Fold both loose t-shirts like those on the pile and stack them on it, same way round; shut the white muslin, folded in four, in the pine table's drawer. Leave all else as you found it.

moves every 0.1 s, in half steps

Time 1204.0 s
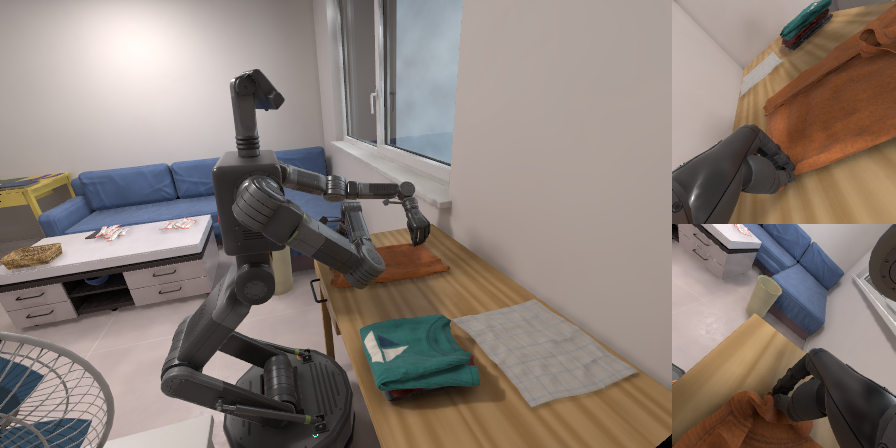C523 R494648530501600498475502597000t517538625i523550626m509551627r487547622l472549609e508612431 L569648533501600495471505596000t514462626i522449626m505453625r487453622l472451609e489592558

R493488505 L498498498
R493486505 L498496498
R493488507502500500500 L498494498
R491490509 L498494500
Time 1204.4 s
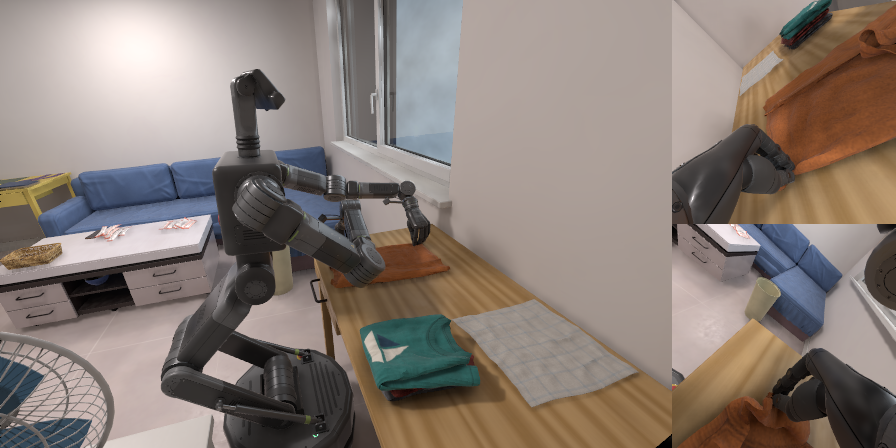C523 R493646531500600499475501597000t517538625i523550626m509551627r487547622l472549609e508612433 L569648533501600496471504596000t515461626i522449626m505453626r487453622l472451609e489591558

R489492510 L500494500
R491492509 L500494500
R492494511 L502494500
R492494511 L502494502
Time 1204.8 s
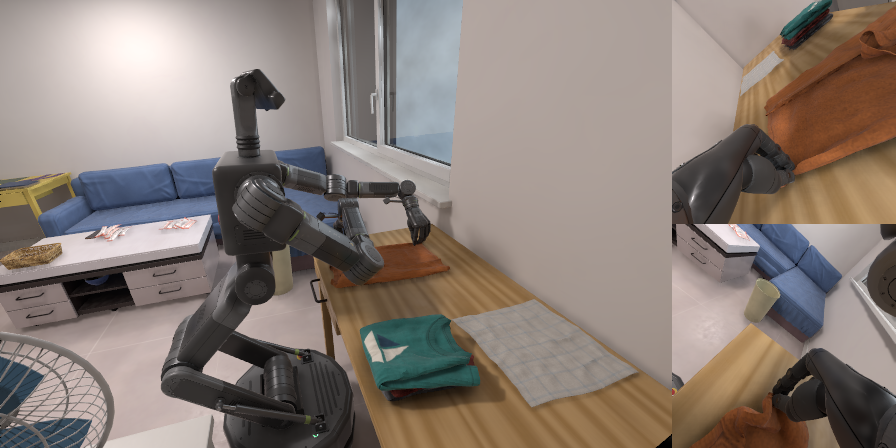C523 R491645534500600499475501597000t517538625i523550626m509551627r487547622l472549609e508612435 L569647534501600496471504596000t515461626i522449626m505453626r487453622l472451609e489591558

R492496511e502492514 L502494500
R493498509e508488509 L502496500
R493498505e507490505
hold
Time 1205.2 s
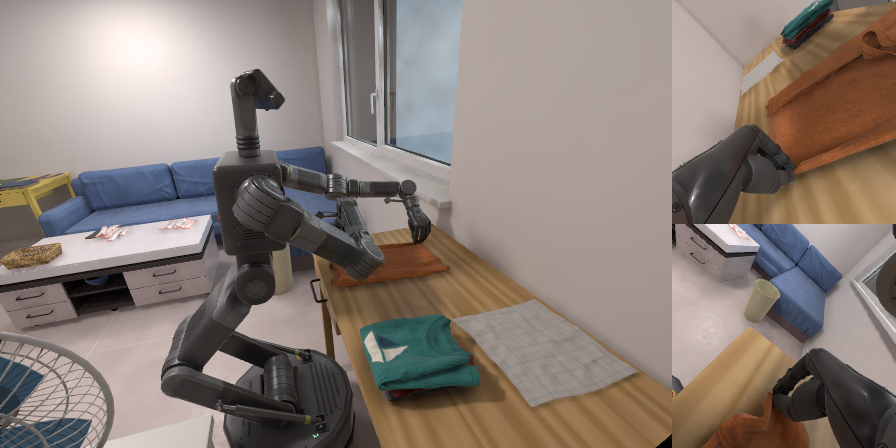C523 R490645536500600499475501597000t517538625i523550626m509551627r487547622l472549609e509610437 L570647534501600496471504596000t515461626i522449626m505453626r487453622l472451609e490590557

hold
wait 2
R499490494 L499494496
R501482492 L499490494
R502476489 L499488492
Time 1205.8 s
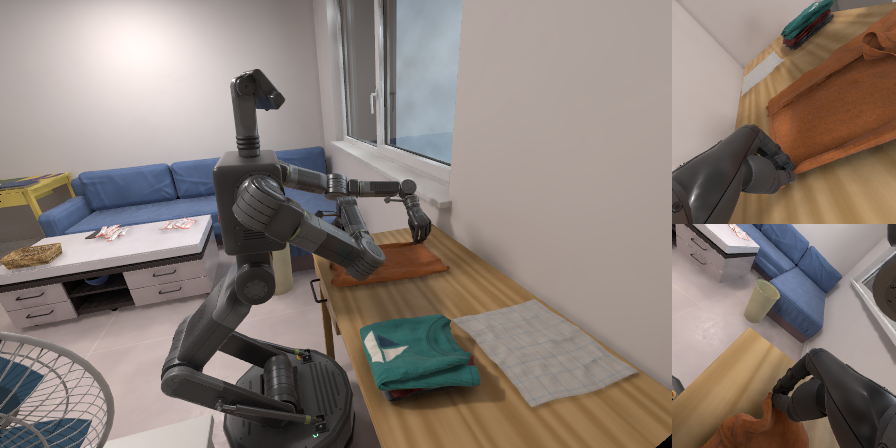C523 R490643535500600500475500597000t517538625i523550626m509551627r487547622l472549609e509609437 L570646533501600496471504596000t515461626i522449626m505453626r487453622l472451609e490590557

R502476488 L499488492
R500476486 L501490492502502500500
R501474484 L501488492
R501474484 L500488490500502500500
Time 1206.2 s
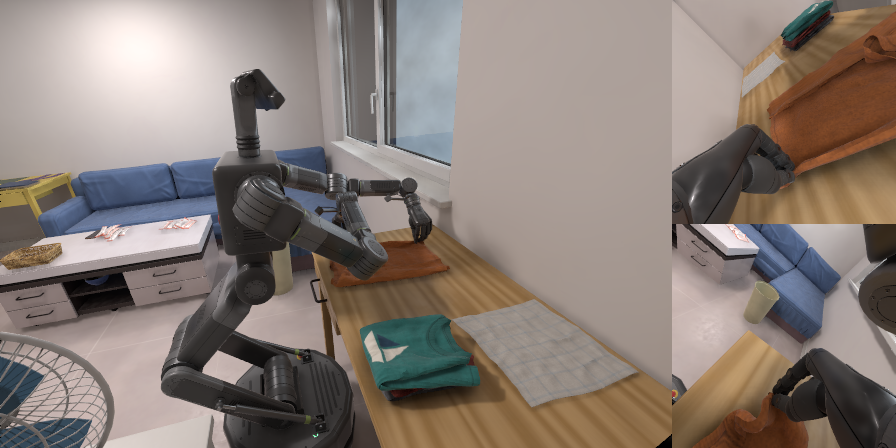C523 R491639533500600500475500597000t517538625i523550626m509551627r487547622l472549609e511608436 L570644532501600497471503596000t515461626i522449626m505453626r487453622l472451609e490589557

R503472481 L500488488
R503474479 L502488486
R504476475 L502488486
R504478473 L502490486
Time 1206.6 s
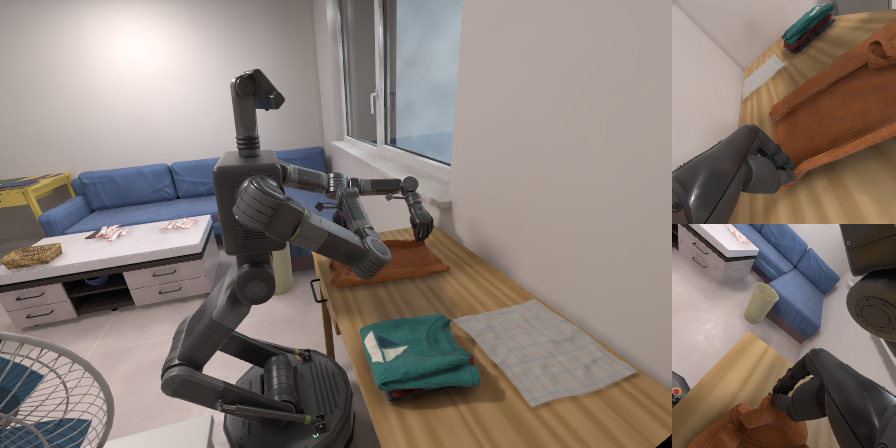C523 R492634529500600500475500597000t517538625i523550626m509551627r487547622l472549609e513606433 L571642530501600496472504596000t515461626i522449626m505453626r487453622l472451609e491589556

R503478471 L502490486
R505478467 L501490484
R506478463 L501488484
R508480460 L501490482
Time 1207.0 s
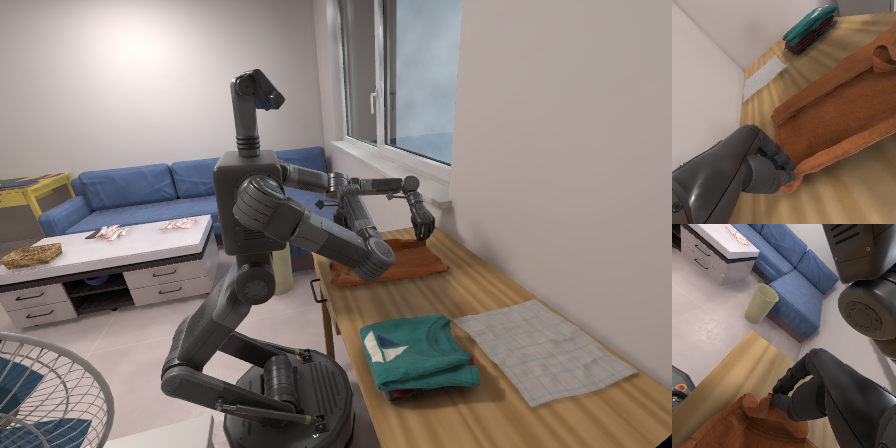C523 R493629523500600500475500597000t517538625i523550626m509551627r487547622l472549609e515605428 L571641527501600496472504596000t515461626i522449626m505453626r487453622l472451609e491588555

R508482460 L501490480
R507484458 L501492480
R507488458 L503494481
R508492460 L503496481
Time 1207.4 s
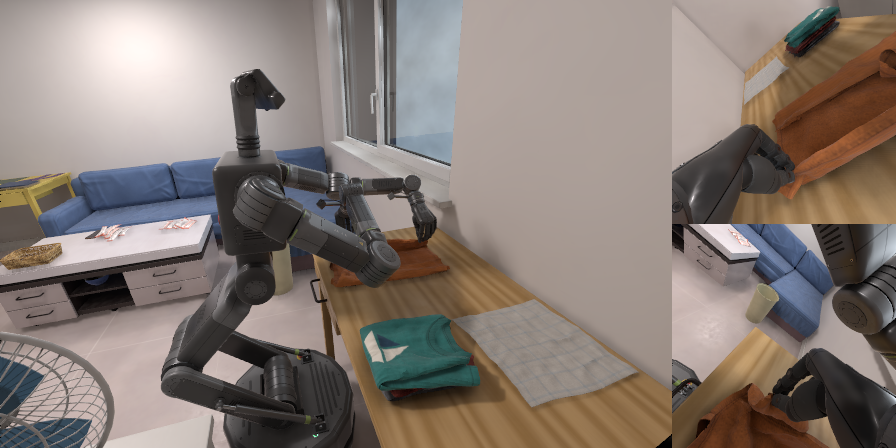C523 R495627515500600500475500597000t517538625i523550626m509551627r487547622l472549609e517604420 L572640524501600496472504596000t515461626i522449626m505453626r487453622l472451609e492588554

R508496460 L501496482
R508500460 L501498482
R506504461 L501500482
R506508461 L501502482
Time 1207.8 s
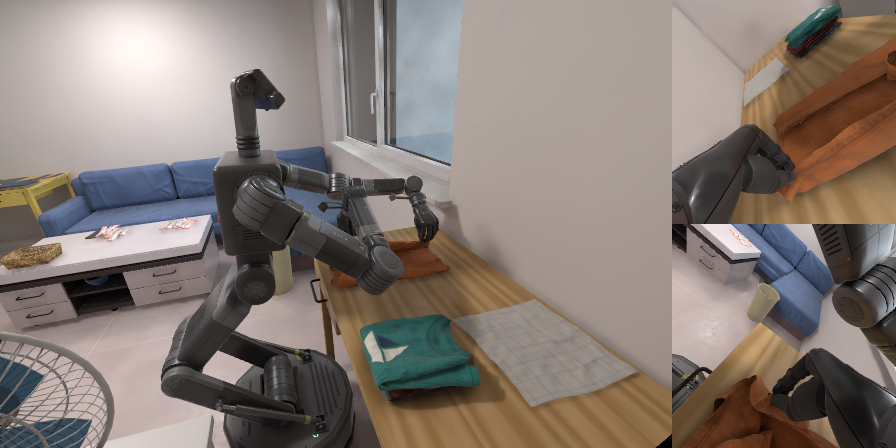C523 R497627507500600500475500597000t517538625i523550626m509551627r487547622l472549609e517605412 L573640520501600496472504596000t515461626i522449626m505453626r487453622l472451609e493588552

R506512461 L501504482
R508514462 L501504484
R508514464 L501504484
R507514468 L502504486
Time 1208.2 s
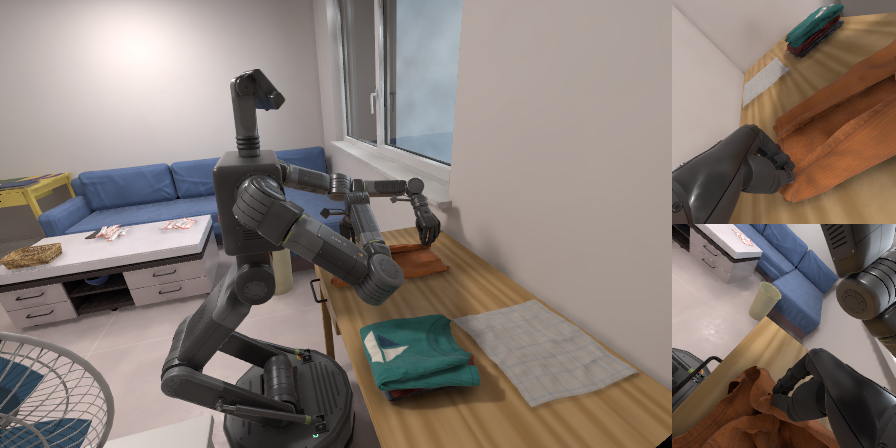C523 R499630499500600500475500597000t517538625i523550626m509551627r487547622l472549609e515605403 L574641517501600496472504596000t515461626i522449626m505453626r487453622l472451609e494588550

R503514471 L502504486
R504514473 L500504488
R504516475 L500504488
R504518477 L500506488
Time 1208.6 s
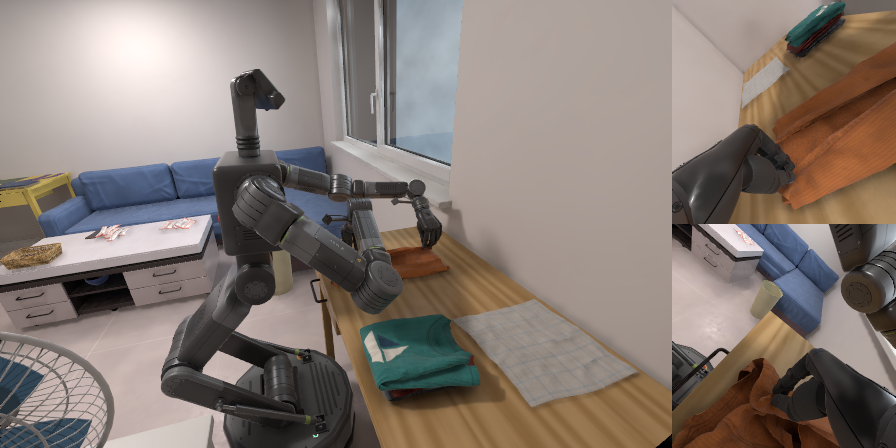C523 R500633493500600500475500597000t517538625i523550626m509551627r487547622l472549609e513606397 L574642514501600496472504596000t515461626i522449626m505453626r487453622l472451609e494589547

R503520481 L500506490
R503520483 L501504492
R501520484 L499504492
R500518486 L499504492
